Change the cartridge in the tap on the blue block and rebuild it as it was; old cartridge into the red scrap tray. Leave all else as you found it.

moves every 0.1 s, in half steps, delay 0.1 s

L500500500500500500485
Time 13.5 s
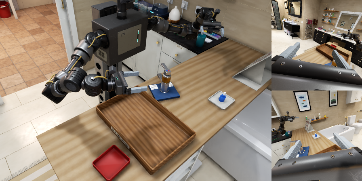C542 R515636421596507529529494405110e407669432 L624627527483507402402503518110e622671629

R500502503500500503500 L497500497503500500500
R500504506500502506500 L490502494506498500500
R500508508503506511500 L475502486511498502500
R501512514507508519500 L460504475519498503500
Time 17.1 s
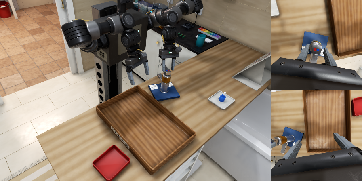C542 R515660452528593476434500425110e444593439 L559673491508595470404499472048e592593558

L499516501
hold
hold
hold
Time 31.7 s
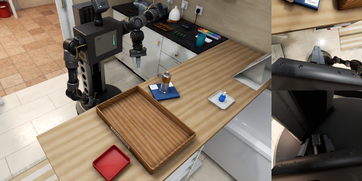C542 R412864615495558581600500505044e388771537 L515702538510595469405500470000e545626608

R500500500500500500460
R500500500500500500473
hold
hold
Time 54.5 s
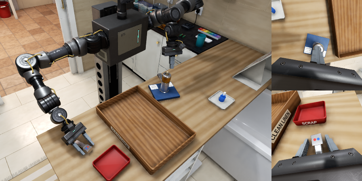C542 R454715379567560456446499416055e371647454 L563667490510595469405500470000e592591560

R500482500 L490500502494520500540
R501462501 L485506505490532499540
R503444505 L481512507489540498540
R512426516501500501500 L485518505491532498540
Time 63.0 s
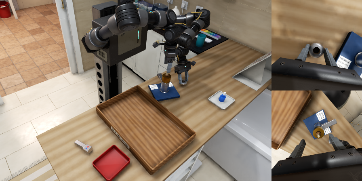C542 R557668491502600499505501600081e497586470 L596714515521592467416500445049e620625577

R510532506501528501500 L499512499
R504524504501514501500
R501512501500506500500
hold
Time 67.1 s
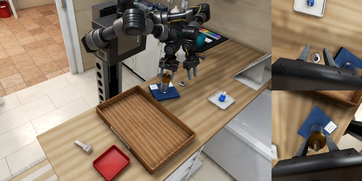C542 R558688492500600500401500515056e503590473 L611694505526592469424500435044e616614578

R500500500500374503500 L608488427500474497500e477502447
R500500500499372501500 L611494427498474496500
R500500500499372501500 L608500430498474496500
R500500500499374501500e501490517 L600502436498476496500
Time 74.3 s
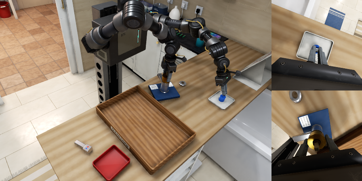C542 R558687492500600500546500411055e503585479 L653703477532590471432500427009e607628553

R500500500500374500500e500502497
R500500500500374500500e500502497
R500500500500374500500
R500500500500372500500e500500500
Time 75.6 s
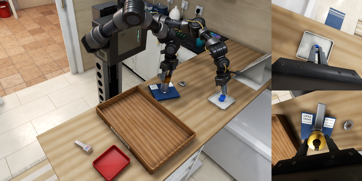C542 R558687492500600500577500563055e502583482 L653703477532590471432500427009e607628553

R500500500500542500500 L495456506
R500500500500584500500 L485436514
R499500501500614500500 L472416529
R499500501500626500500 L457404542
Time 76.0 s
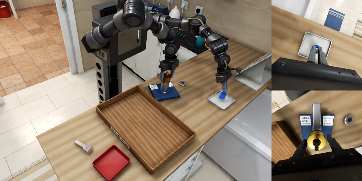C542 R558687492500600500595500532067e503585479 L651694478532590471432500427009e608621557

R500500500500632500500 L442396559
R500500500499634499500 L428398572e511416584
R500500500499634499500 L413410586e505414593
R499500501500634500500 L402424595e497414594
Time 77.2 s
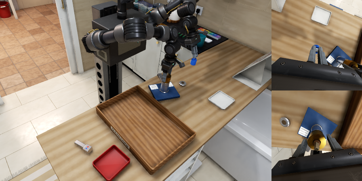C542 R558687492500600500439500421067e504599466 L604664524532590470432500427009e605585598

R500500500499634501500e501504499 L462502536
R500500500499632499500e500500500 L477502523
R500500500499632499500e499496501 L488502511
R500500500500632500500
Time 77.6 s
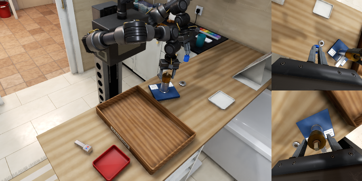C542 R558687492500600500400500509067e505601465 L595665532532590471432500427009e603582602

R500500500500634500500e500498503
R500500500500634500500 L500500500
R500500500500626500500e499492504
R500500500500610500460
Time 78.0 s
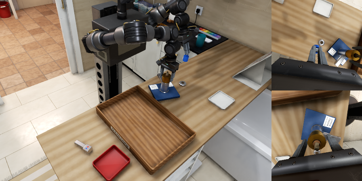C542 R558687492500600500445500584067e505601465 L595665532532590471432500427009e602582602

R500500500500570500460e500496503
R500500500500532500460
R500500500500508500460
R500500500500500500490
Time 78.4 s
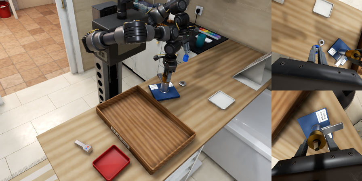C542 R558687492500600500484500599056e505601465 L595665532532590471432500427009e602582602

R500500500500498500490
R500500500500492500490
R500500500500462500500
R500500500500424500500
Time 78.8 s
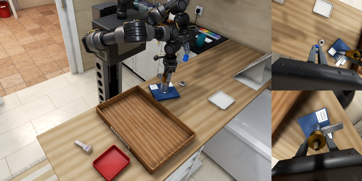C542 R558687492500600500480500598055e505600465 L595665532532590471432500427009e602582602

R500500500500394500500e494478513
R500500500500384500500
R500500500500378500500
R500500500500376500500e495474517
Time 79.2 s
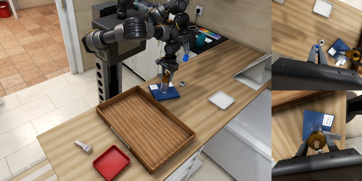C542 R558687492500600500422500563055e504596468 L595665533532590471432500427009e602582602

R500500500500376500500
R500500500500376500500
R500500500500376500500
R500500500500376500500e496476526
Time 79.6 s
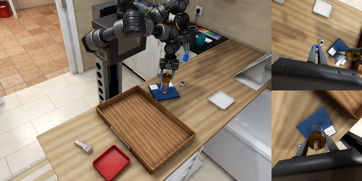C542 R558687492500600500401500485055e503592471 L595665532532590471432500427009e603581602

R500500500500376500500
R500500500499376501500
R500500500499376501500
R500500500499376501500e500476530
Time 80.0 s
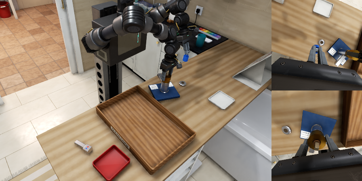C542 R558687492500600500436500423055e503588475 L595665533532590471432500427009e602582602

R500500500499378501500
R500500500499376501500e499490516
R500500500499376501500e500500503
R500500500500376500500
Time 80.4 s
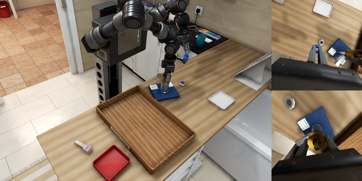C542 R558687492500600500513500401055e502585479 L595665533532590471432500427009e603582602

R500500500500378500500e500498503
R500500500500378500500e500500503
R500500500500376500500e501504496
R500500500500378500500
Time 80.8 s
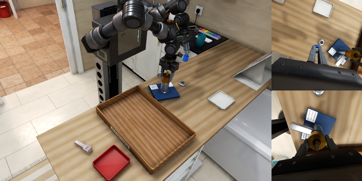C542 R558687492500600500587500451055e502585479 L595665532532590471432500427009e602582602

R500500500500378500500e501500499
R500500500500378500500
R500500500500384500500
R500500500500396500500
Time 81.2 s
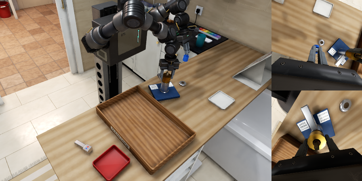C542 R558687492500600500598500521055e502585479 L595665532532590471432500427009e603581602

R500500500500432500500
hold
hold
hold
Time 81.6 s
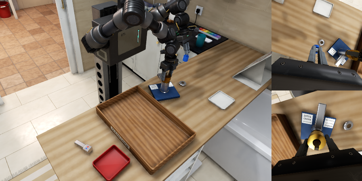C542 R558687492500600500576500565055e502583482 L595665532532590471432500427009e603581602

R500500500500500500512
hold
hold
hold
R500500500500506500500
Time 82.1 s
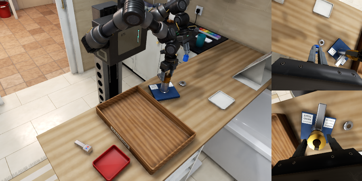C542 R558687492500600500576500565067e502583482 L595665532532590471432500427009e603581602

R500500500500540500500
R500500500500578500500
R499500499500608500500
R499500499500620500500
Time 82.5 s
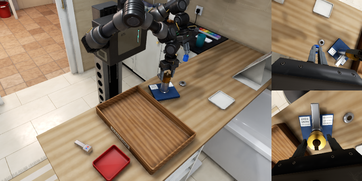C542 R558687492500600500596500527067e503585479 L595665532532590471432500427009e603581602

R500498500500626500500
R500500500500626500500
R500500500500626500500
R500500500500624500500
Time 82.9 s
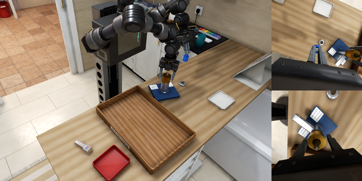C542 R558687492500600500584500446067e503589473 L595665533532590471432500427009e603581602

R499500501499624501500
R499500501499626501500e505520486
R500500500500626500500
R500500500499626499500
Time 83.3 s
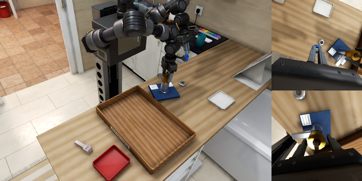C542 R558687492500600500516500401067e504594469 L595665533532590471432500427009e602582602

R500500500499626499500
R500500500500626500500
R500500500500626500500e506520487
R500500500500624500500
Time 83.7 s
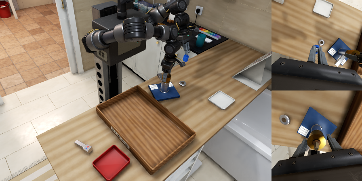C542 R558687492500600500437500423067e504599466 L595665532532590471432500427009e602582602

R500500500500618500500
R499500501500604500460e501504499
R500500500500568500460
R500500500500530500460
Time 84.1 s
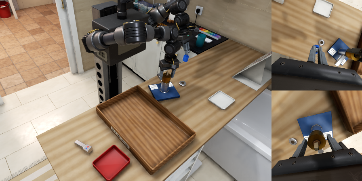C542 R558687492500600500402500479055e505600465 L595665532532590471432500427009e603581602

R499500501500506500460
R499500501500492500490
R499500501500458500490e498486511
R499500501500418500490
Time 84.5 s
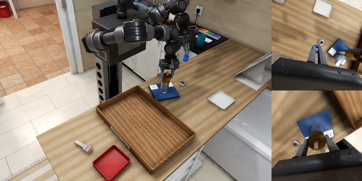C542 R558687492500600500404500474055e505599465 L595665532532590471432500427009e603582602

R499500501500386500500
R499500501500374500500
R499500501500368500500e497472521
R499500501500368500500
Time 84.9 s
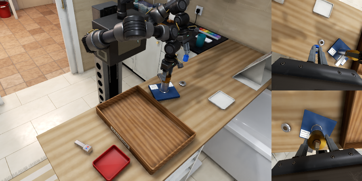C542 R558687492500600500452500412055e504595469 L595665532532590471432500427009e602582602

R497500500500368500500
R497500500499368501500
R499500499500370500500
R499500499500368500500e497474530
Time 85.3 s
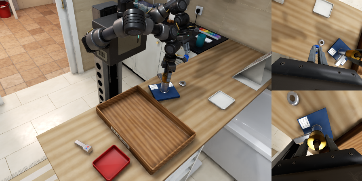C542 R558687492500600500537500407055e503590472 L595665532532590471432500427009e603581602

R499500499500368500500
R499500499500368500500
R499500499500368500500
R499500499500370500500e499490516
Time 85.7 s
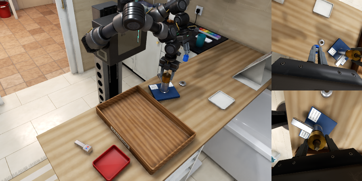C542 R558687492500600500596500470055e502585478 L595665533532590471432500427009e602582602

R499500499500376500500
R500500497500388500500
R501496499500428500500
R501492499500470500500
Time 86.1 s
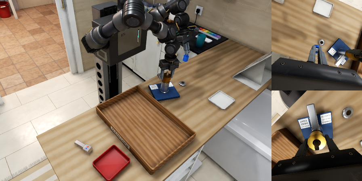C542 R558687492500600500592500540055e502584481 L595665533532590471432500427009e602582602

hold
hold
hold
R500490500
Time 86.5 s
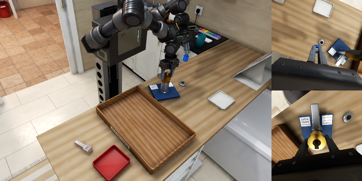C542 R558686492500600500590500543055e502583481 L595665532532590471432500427009e602582602

R500480500
R500462500
R500446500
R500432497500502500500
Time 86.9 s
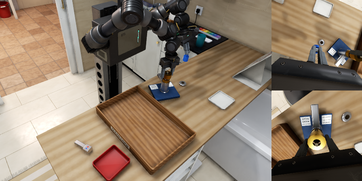C542 R558681492500600500591500542055e500581482 L595665532532590471432500427009e602582602

R501432496500506500500
R507450483500516500500
R514474467500530500500
R521508446500548500500
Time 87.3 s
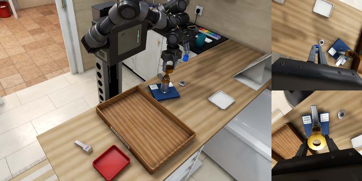C542 R560670489500600500594500533055e496577484 L595665533532590471432500427009e602582602

R527534430500562500500
R536558411499578499500e539572444
R541574400499590499500e544590435
R541588397499592499500e549608433
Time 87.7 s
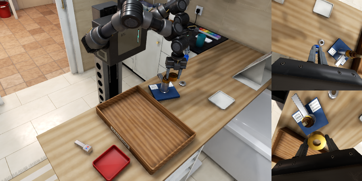C542 R566679473500600500599500484055e503589474 L595665533532590471432500427009e602582602

R537594402500586500500
R531598420500572500500
R525596436499558499500e535600470
R516592458499540499500e527592473
